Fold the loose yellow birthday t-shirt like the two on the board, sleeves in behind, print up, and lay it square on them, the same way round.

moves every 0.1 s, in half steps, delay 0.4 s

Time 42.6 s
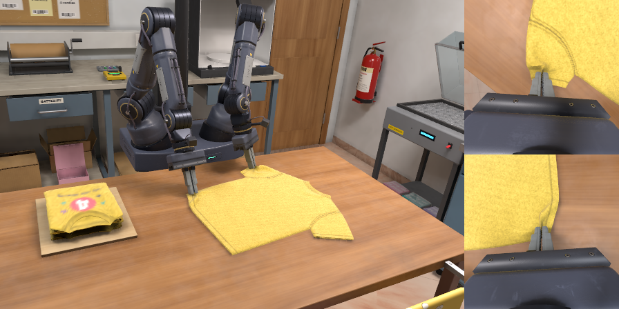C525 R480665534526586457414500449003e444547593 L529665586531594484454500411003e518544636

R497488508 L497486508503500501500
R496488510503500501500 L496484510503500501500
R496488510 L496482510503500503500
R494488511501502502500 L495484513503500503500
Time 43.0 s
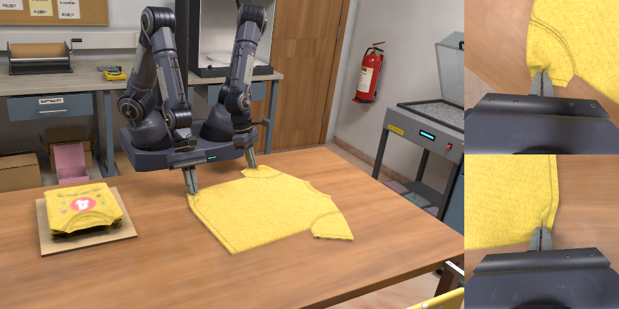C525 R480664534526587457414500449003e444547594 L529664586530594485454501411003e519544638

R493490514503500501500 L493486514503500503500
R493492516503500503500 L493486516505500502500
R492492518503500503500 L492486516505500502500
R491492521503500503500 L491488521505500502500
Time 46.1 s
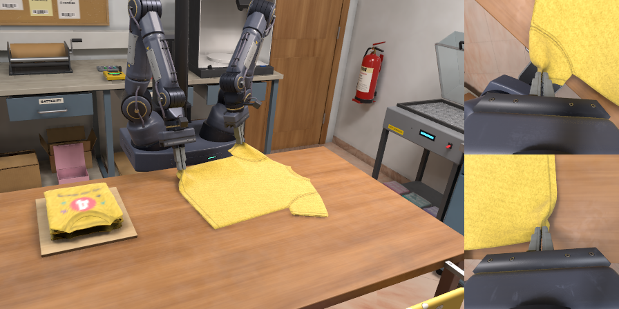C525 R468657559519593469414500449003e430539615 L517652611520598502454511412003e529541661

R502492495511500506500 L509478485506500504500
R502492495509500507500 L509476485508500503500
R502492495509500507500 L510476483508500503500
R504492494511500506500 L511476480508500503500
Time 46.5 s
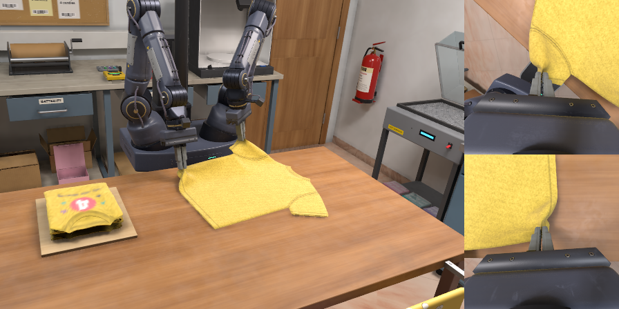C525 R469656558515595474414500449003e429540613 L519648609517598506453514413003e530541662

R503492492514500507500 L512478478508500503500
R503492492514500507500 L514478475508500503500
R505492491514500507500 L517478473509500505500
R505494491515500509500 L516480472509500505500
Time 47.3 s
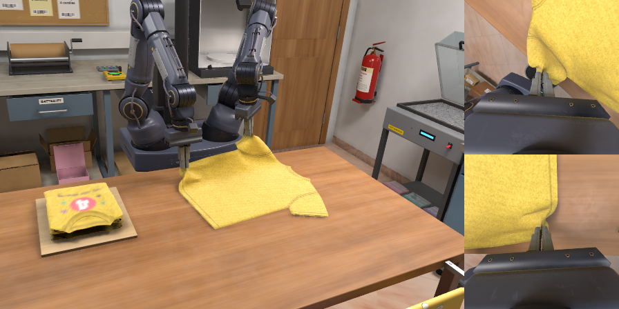C525 R471653555505600492414500449003e433541606 L524638599510598518453521414003e530541656

R506498489515500509500 L521496466510500504500
R504498490515500509500 L521498466509500505500
R507500491515500509500 L521502466509500505500
R507502491515500509500 L521506466509502505500
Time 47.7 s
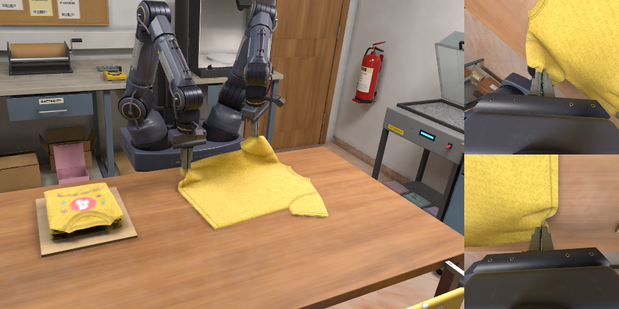C525 R473652552498600504414500449003e440543601 L529636591506597524452524416003e529542648

R506504489515500509500 L520508464511502506500
R506504489515500509500 L519510466511500506500
R504504490515500509500 L519516468509500505500
R505504491516500508500 L518518471509500505500
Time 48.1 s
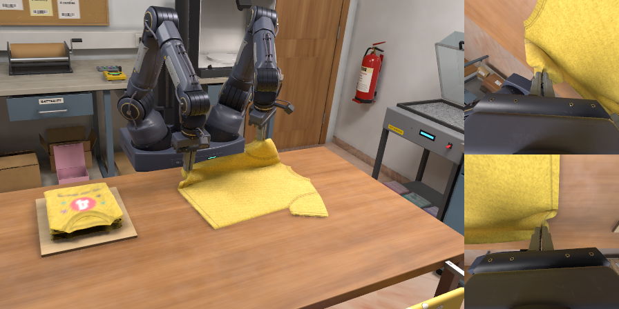C525 R474652550491598515414500449003e446547596 L533636584503595531450529418003e529545637

R505506491514500507500 L516520472509500505500
R504508494514500507500 L515522474509500505500
R504508494514500507500 L514524477508500503500
R504508494514500507500 L512524478508500503500
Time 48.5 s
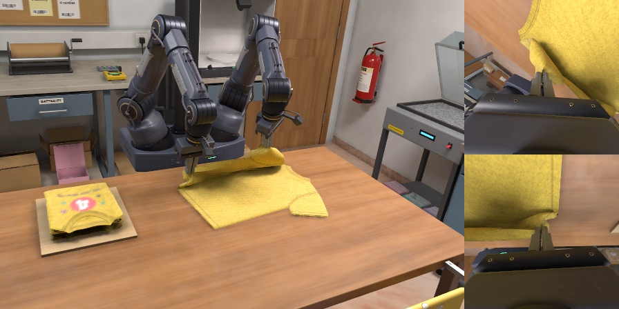C525 R475653547484595526414499449003e453552589 L538639576498592538449532420003e530551625

R501508493512500508500 L511524480509500505500
R502508495512500508500 L510526483507500506500
R503508497512500508500 L509526485506500504500
R503508497511500506500 L508524488506500504500
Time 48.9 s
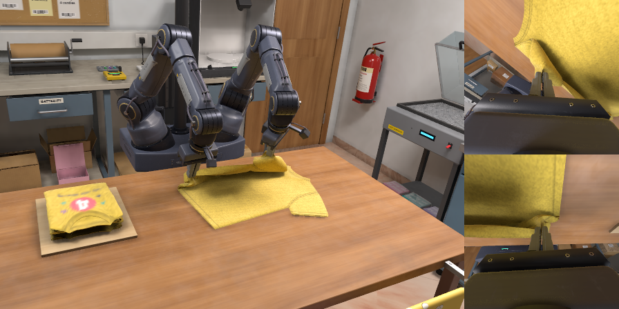C525 R477655545479591536414500449003e458558583 L541644570495589544448536423003e532558615

R502508495509500507500 L507524491508500503500
R501508497509500505500 L503524492506500504500
R502508499509500505500 L503522492505500502500
R500506500509500505500 L502520495505500502500
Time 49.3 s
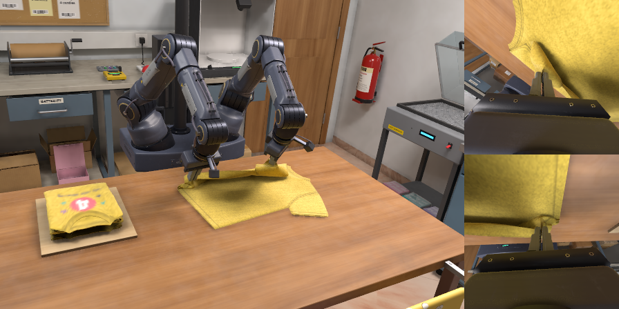C525 R478657544473586544414500449003e462564578 L544650566492587549446538425003e533565608

R499506498506500504500 L503518497
R499504498505500502500 L502514499503500501500
L500506500503500501500
R499500503501500502500
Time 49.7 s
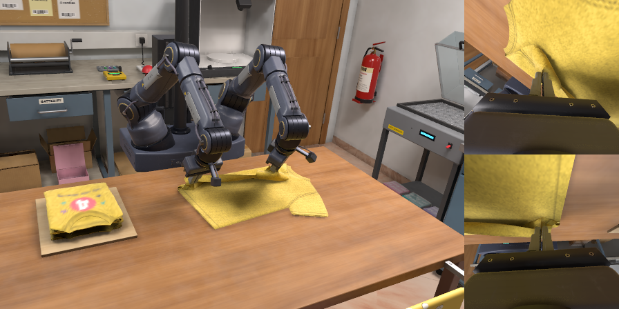C525 R478659543470581550414500448003e465569574 L545655564489584553445540426003e535571602

hold
hold
R498500501
hold
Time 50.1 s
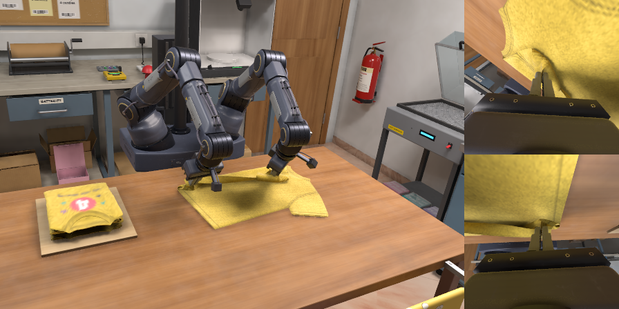C525 R478660542469579552414500448003e466572571 L545658563488583555445541427003e535575600

R498500501
R498500501
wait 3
R496496506 L497492508
R495494509 L493486514
R493492509 L492482516
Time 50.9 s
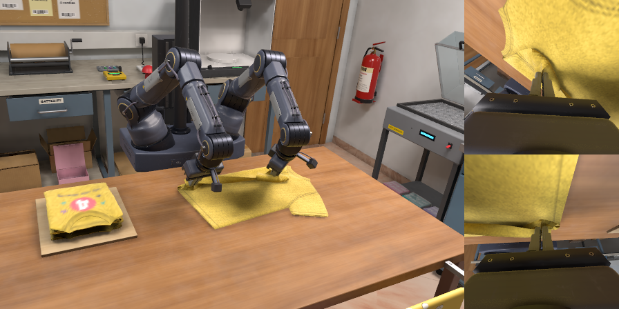C525 R478660542468579552414500448003e466572571 L545657563488583555445541427003e535575600

R493490509 L492482516
R494490511e504494509 L490482519
R494492511 L490482519
R494492511 L490482519
R494492511 L489482520
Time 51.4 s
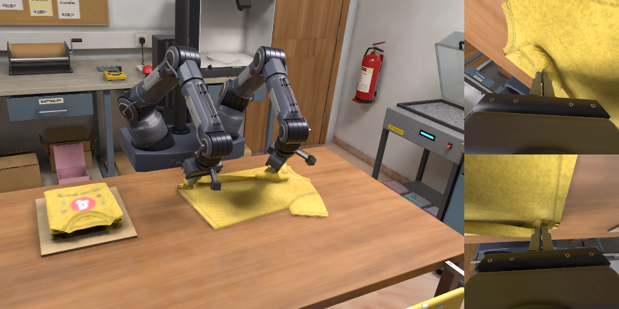C525 R478659544468579552414500449003e466571572 L544655565488583555445541427003e535572602

R492492512 L488480522
R492492512 L486480525
R493492514 L486482525
R493494514 L486482525
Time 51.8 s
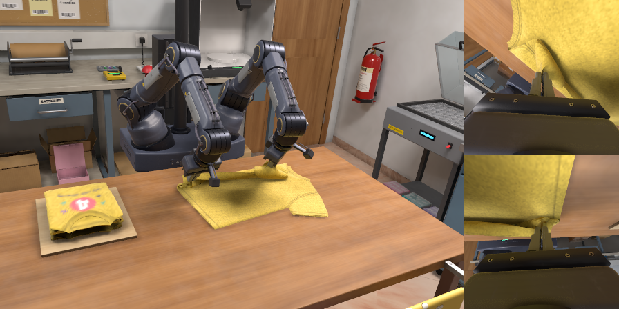C525 R476658545468579552414500448003e465569574 L542652569488583555445541427003e534568605

R492494512 L485480528
R492494512 L485480528
R493494514 L484480528
R492494516 L482480531
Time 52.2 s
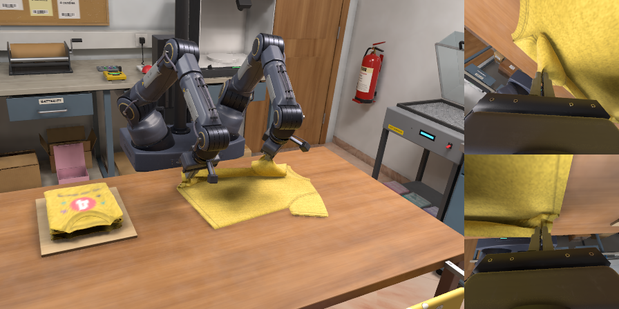C525 R475656548468579552414500448003e464567576 L540648573488583555445541427003e533563610

R489494515 L481480532
R491496515 L481480534
R491496515 L481482534
R491496515 L479486534
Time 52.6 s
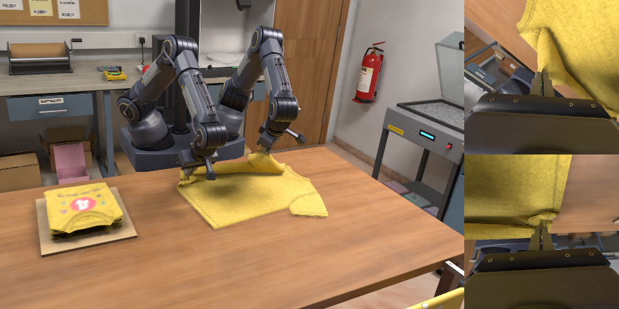C525 R474655550468579552414500449003e463564578 L537644579488583555445541427003e533558615

R491498515 L479492534
R491500515 L478496537
R491502515 L477504540
R491506515 L476510542
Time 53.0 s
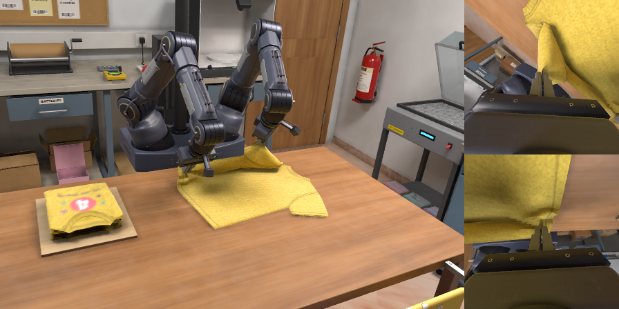C525 R472654553468579552414500448003e461562579 L533640586488583555445541427003e532553622

R492510516 L474516543
R491510515 L475518540
R492508512 L481516534
R495506509 L486512525
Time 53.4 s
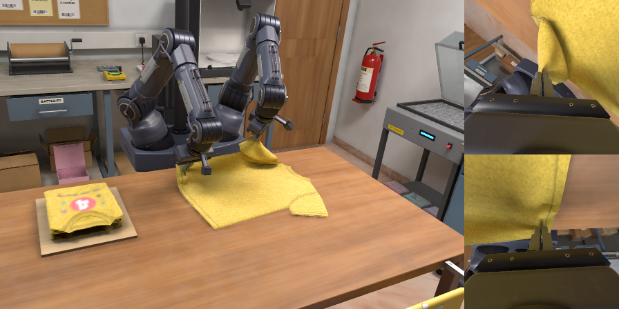C525 R470655556468579552414500448003e460560581 L528640593488583555445541427003e531550628

L494504511
R500500500 L503496497
R502496495 L510490483
R505494491 L517488473
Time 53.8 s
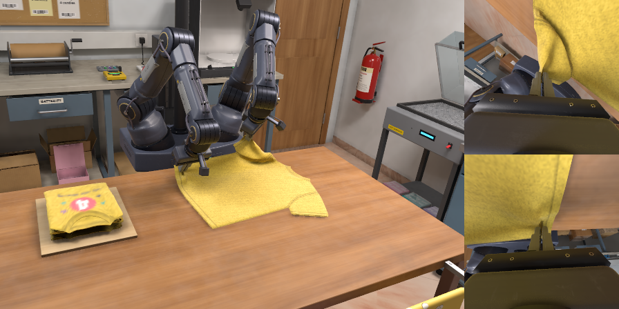C525 R468657559468579552414500448003e460560582 L524644602488583555445541427003e531548632

R506494489 L521486468
R506494489 L523486467
R504496490 L521490468
R505498491 L518498471
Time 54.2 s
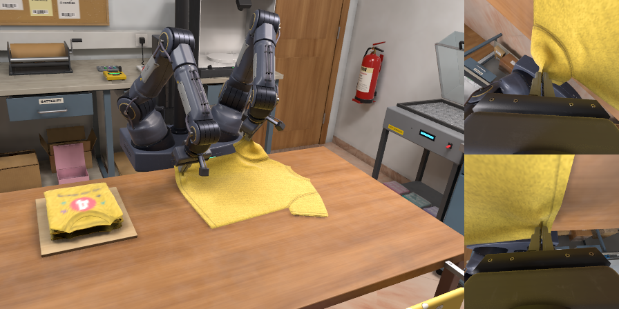C525 R469657559468579552414500448003e460560581 L524643601488583555445541427003e531548632

R503500492503500501500 L515506474503502501500
R504500494 L516512476
R503502492503500503500 L514516477503500501500
R504504494 L514520477503500501500
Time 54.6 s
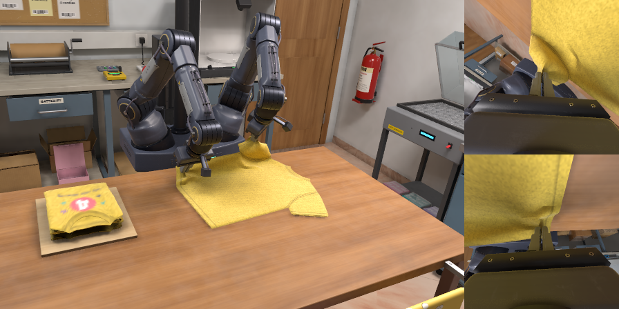C525 R470656556468579552414500448003e461561580 L529641594488583555445541427003e531550628

R504504494503500501500 L514524477503500503500
R504504494503500501500 L513524479
R503504492503500503500 L511522480503500501500
R504504494503500503500 L511518480503500501500
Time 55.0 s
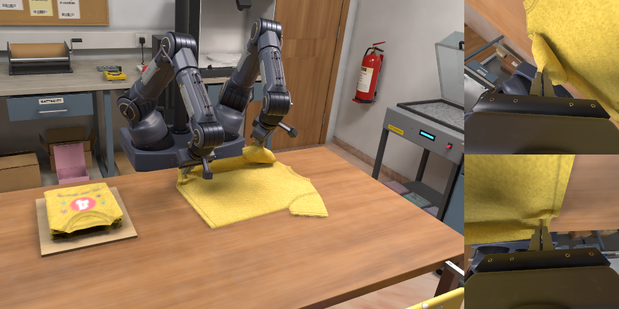C525 R471656554467578554414500448003e462563578 L532643588488581557444541428003e532554621

R502504495503500501500 L511516480503500501500
R502504495503500501500 L512516482503500501500
R502504495503500501500 L510516483503500501500
R504504494503500503500 L510518483503500501500
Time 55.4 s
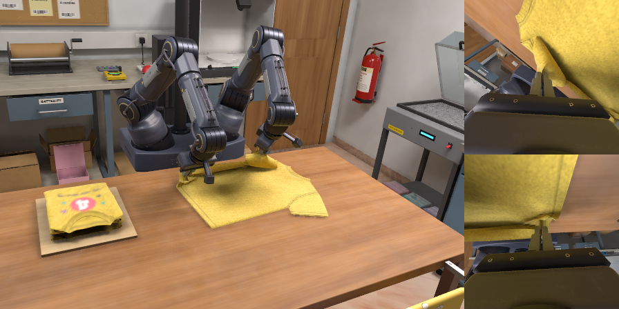C525 R472658552466576556414500448003e464566576 L536649583486580559444542429003e533559614

R503504497503500503500 L508516484503500503500
R503502497503500501500 L509514485503500503500
R502502495503500501500 L509512485503500501500
R502502495503500501500 L507512486503502501500
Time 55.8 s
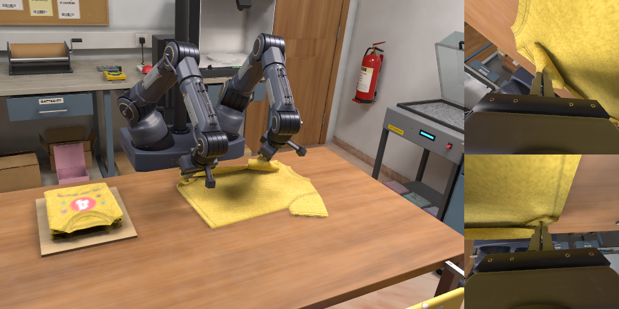C525 R473659551465574557414500448003e465569574 L538652578485578560443543430003e535564609

R503502497503500501500 L507510486503502501500
R501502497503500501500 L508506488503500501500
R501502497503500501500 L508506488503500501500
R501502497 L508506488503500501500
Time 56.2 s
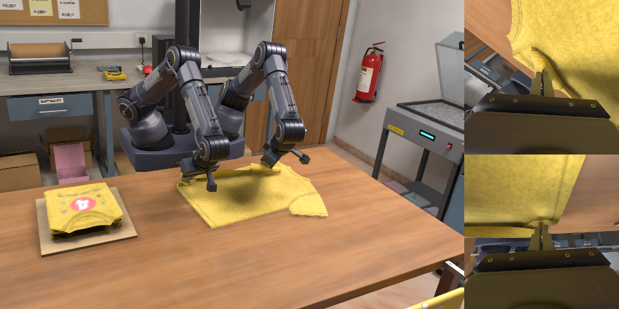C525 R474659549464572559414500448003e466572572 L540656575484577562443544431003e536570604

R501500497501500502500 L506506489
R503500497501500502500 L506504489502500499500
R503500497503500501500 L507504491503500501500
R501502497503500501500 L507504491
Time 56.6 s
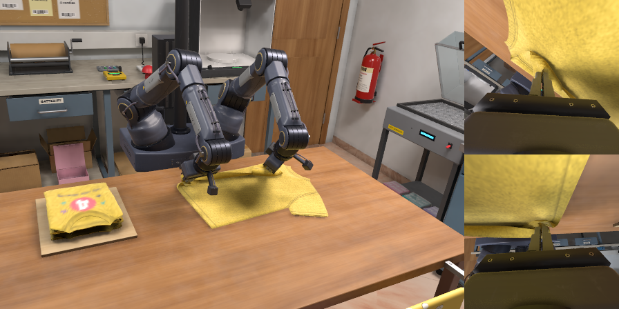C525 R475660548464571561414500448003e467574570 L542658571483575564442545432003e536574601

R501502497 L505504491
R499500498501500502500 L505502491502500499500
R499498498 L505502491503500501500
R501500497 L505502491
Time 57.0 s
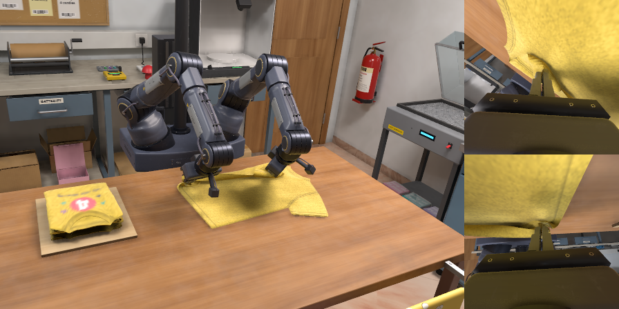C525 R476660547463569562414500448003e468576569 L544659569483574565441545433003e537579598

R501500497501500502500 L504502494
R501500497503500501500 L504500494502500499500
L504500494
R500500500 L502500495
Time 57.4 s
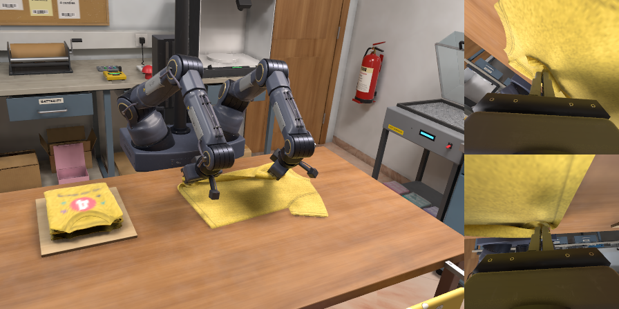C525 R476661546462568562414500448003e468577568 L546660566482573566441546433003e538582596

hold
L500498500
L501498502501502502500
hold
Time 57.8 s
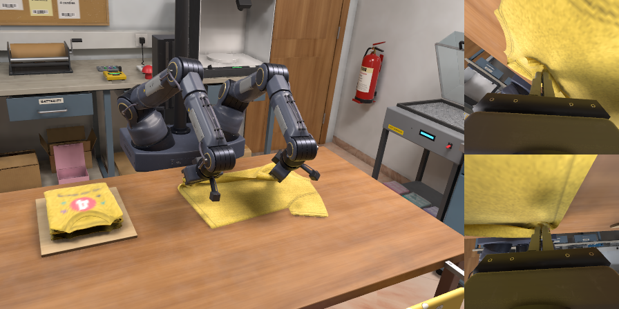C525 R476661546462567563414500448003e468579567 L547660564482572567441546434003e538585594

L499498503500500500500
hold
hold
hold
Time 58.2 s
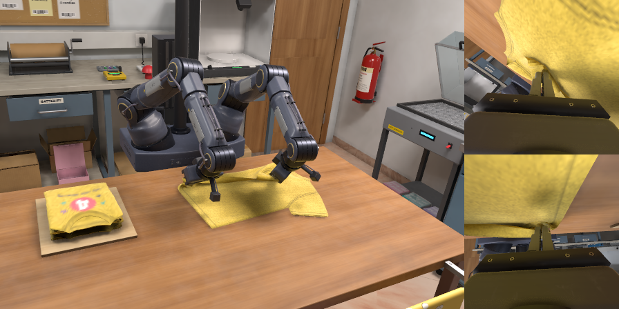C525 R477661546462567563414500448003e468579567 L547660564482572567441546434003e538586594

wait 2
R499496498501500502500 L500498500
R499494498503500501500 L501496497
R500492496503500503500 L502494495503500501500
R500490496503500503500 L501492493
R500490496503500503500 L501494493503500501500
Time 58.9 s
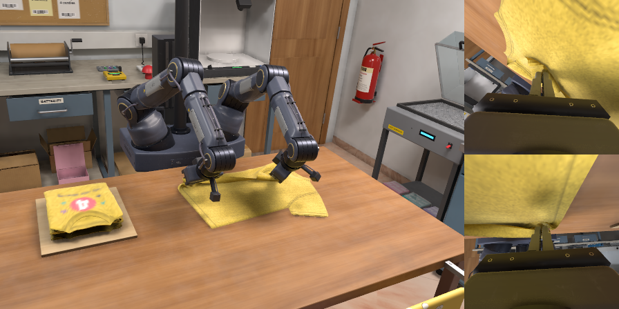C525 R477661546462567563414500448003e468579567 L547660564481572567441546434003e538586594

R500490496 L502492495
R500492496503500501500 L501494497e489512489
R500492496505500502500 L501494497e480510489
R500492496
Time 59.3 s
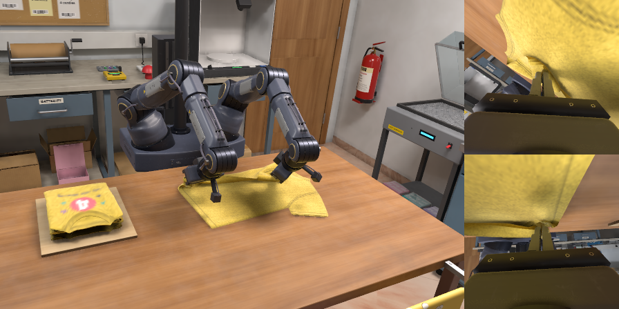C525 R477660544461565565414500448003e469581566 L547659563481571567440546434003e538588593

R499492498503500501500 L499496498
hold
hold
hold
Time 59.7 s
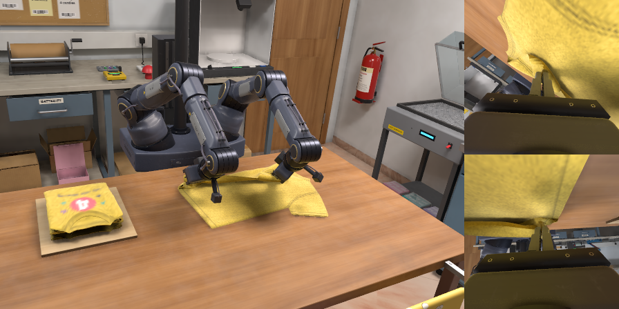C525 R477658543460563567414500448003e469583565 L548658561481571568440546435003e536589592

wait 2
R499498503 L500496504
hold
L499498503
hold
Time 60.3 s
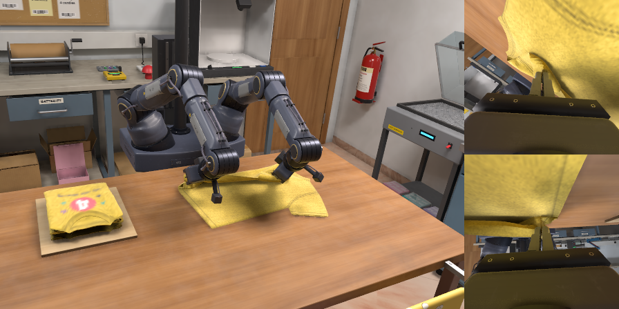C525 R477657542460562567414500449003e469583564 L548658561481571568440546435003e536590591

hold
L498498505
R497500503 L497500508
L495500509
R497500503 L493500509
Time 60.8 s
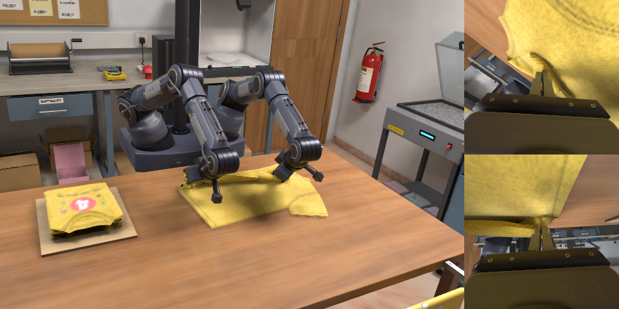C525 R478657543460562567414500449003e469583564 L548658561481571568440546435003e536589591

R497500503 L493498509
R498500505 L492498512
R498500505e508504503 L494498511
L493500509
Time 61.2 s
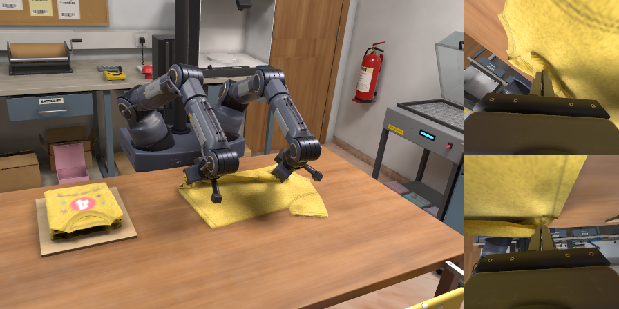C525 R477657543460562567414500449003e469583564 L547658562481571568440546435003e536588592

R497500503 L495500509
R497500503500500500515 L495500509498500501515
L496498506
hold
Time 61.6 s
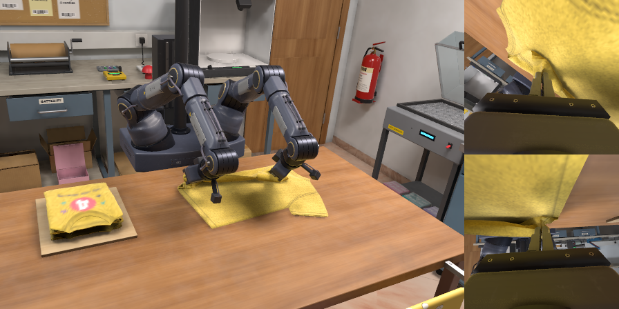C525 R477658543460562567414500449003e469583565 L546658564481571568440546435003e535586593

hold
hold
hold
R499498503500500500518 L499498503499500498518
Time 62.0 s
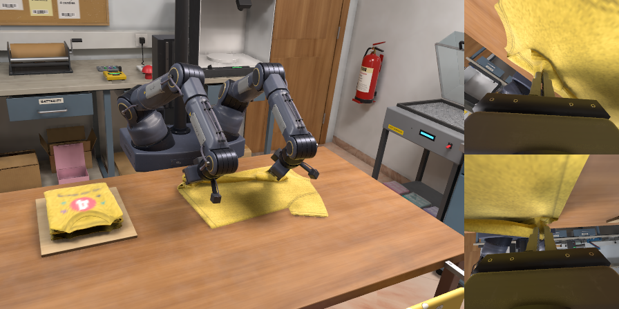C525 R477658544460562567414500449017e469583565 L545658565480571567440546434003e535584594

hold
hold
hold
hold
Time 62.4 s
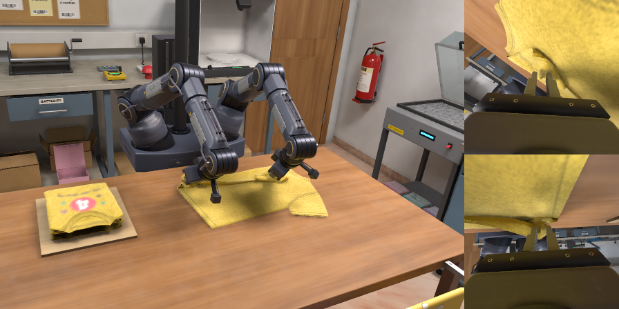C525 R477658544460562567414500449025e469583565 L545658565481571567440546434025e535584594

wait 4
R499498498495500498500 L502496499498502501500
R500494496491500495500 L505494496492506501500
R502490495489500494500 L506490493487508501500
R503490492485500491500 L505486491485508500500
R504488488483500490500 L507484491482510499500
R505486487480500489500 L508484488478512500500
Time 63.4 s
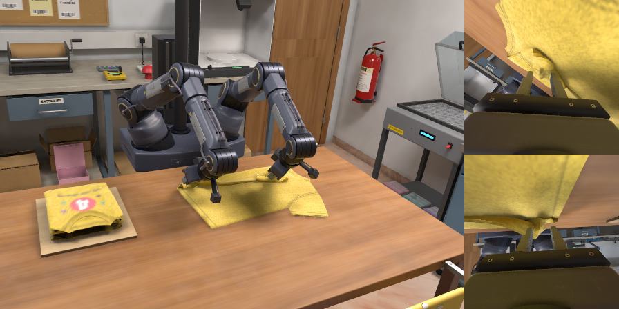C525 R477658543460563567414500449036e469582566 L545658565481572567440546434036e535583594

R507484486478500488500 L509482485477514501500
R507484484477500486500 L511480485477514501500
R508484482475500486500 L511480485477514501500
R508482482474500485500 L513480484475514502500
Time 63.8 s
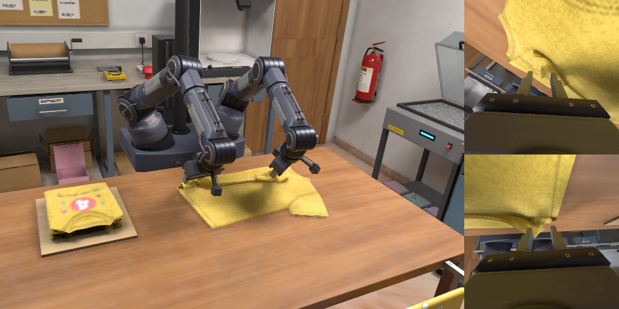C525 R478656541464572560414500449036e467577568 L547656563485579560436538434036e534579597

R508482484474500485500 L511480485474514500500
R508482482474500485500 L510476483474514500500
R508482484475500486500 L510476483475514502500
R508482482477500486500 L510478483475514502500
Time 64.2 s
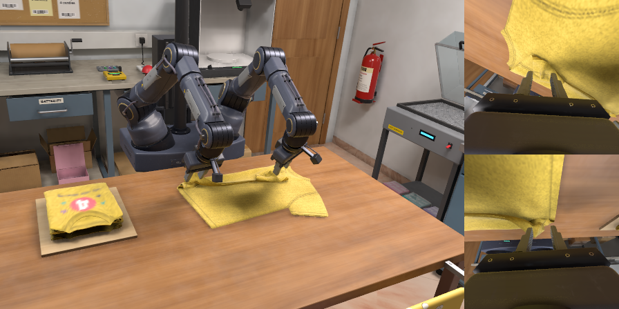C525 R479653537472584546414500449036e464569573 L550652559490588547429526435036e535572602

R507482484478500488500 L509482485478512500500
R505482485478500488500 L509482485478512500500
R505484487482500488500 L508482488480512499500
R506486489485500491500e492486518 L506482489483510501500
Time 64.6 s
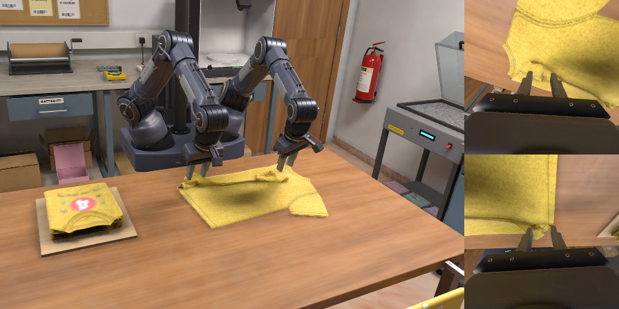C525 R481649533482594530414500449036e459561579 L552647555493595530422514439036e536565609

R504490490486500493500 L503488492487508501500
R502492495489500494500 L504492494489504500500
R501494497 L501494497
hold
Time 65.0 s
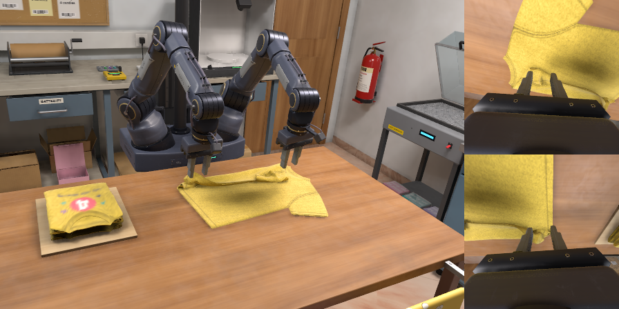C525 R483646530491598515414500449036e454555584 L554644552495599515416504445036e537561615

hold
hold
R496500506496494500500
R493502509494488500500
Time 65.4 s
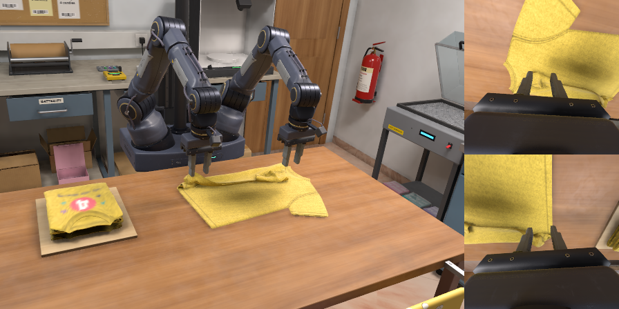C525 R484644528495600507414500449036e453553587 L555642550495600508414500448036e538559618

R492500512492484501500
R494502511492482501500
R493502514492480501500
R491502515490480502500
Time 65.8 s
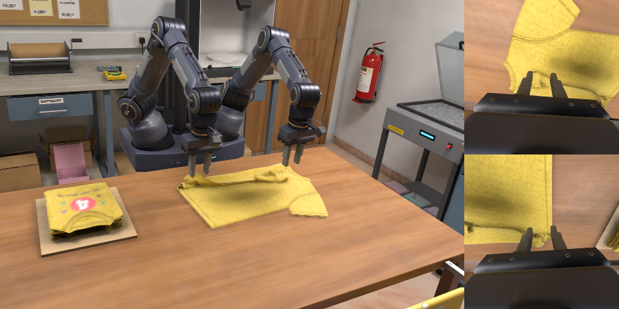C525 R484644528495600506415499448036e453553587 L555642550495600508414500448036e538559618

R491502515489478500500
R492504516489478500500
R490504517487476501500
R490504517486474503500 L499498503500502500500
